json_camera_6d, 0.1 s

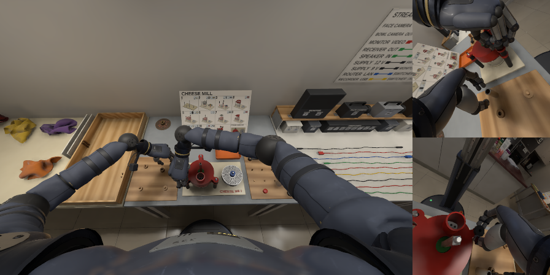R -97 187 646, -1 58 81, -23 79 -57, 23, tips 16 28 124, 24 66 125, 7 66 125, -10 40 64, -21 39 58. L -202 128 724, 0 58 81, -98 15 -11, 29, tips 15 -24 124, 24 -69 125, 7 -69 125, -10 -40 66, -21 -39 60. Base. Head 0 54. Camera 1625, 0 -58 -81
{"right": {"position": [-0.097, 0.187, 0.646], "rotation": [0.972, 0.197, -0.129, -0.235, 0.790, -0.566], "gripper": 0.023, "thumb": [0.016, 0.028, 0.124], "index": [0.024, 0.066, 0.125], "middle": [0.007, 0.066, 0.125], "ring": [-0.010, 0.040, 0.064], "little": [-0.021, 0.039, 0.058]}, "left": {"position": [-0.202, 0.128, 0.724], "rotation": [0.183, 0.801, -0.571, -0.983, 0.149, -0.107], "gripper": 0.029, "thumb": [0.015, -0.024, 0.124], "index": [0.024, -0.069, 0.125], "middle": [0.007, -0.069, 0.125], "ring": [-0.010, -0.040, 0.066], "little": [-0.021, -0.039, 0.060]}, "base": [0.000, 0.000, 0.000], "head": [0.000, 0.948]}

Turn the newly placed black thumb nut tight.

{"right": {"position": [-0.096, 0.188, 0.645], "rotation": [0.836, 0.452, -0.312, -0.549, 0.680, -0.486], "gripper": 0.007, "thumb": [0.016, 0.044, 0.119], "index": [0.023, 0.058, 0.123], "middle": [0.005, 0.060, 0.122], "ring": [-0.010, 0.040, 0.061], "little": [-0.020, 0.039, 0.055]}, "left": {"position": [-0.200, 0.127, 0.724], "rotation": [0.183, 0.801, -0.570, -0.983, 0.149, -0.108], "gripper": 0.030, "thumb": [0.015, -0.024, 0.124], "index": [0.024, -0.069, 0.125], "middle": [0.007, -0.069, 0.125], "ring": [-0.010, -0.040, 0.067], "little": [-0.021, -0.039, 0.059]}, "base": [0.000, 0.000, 0.000], "head": [-0.001, 0.948]}
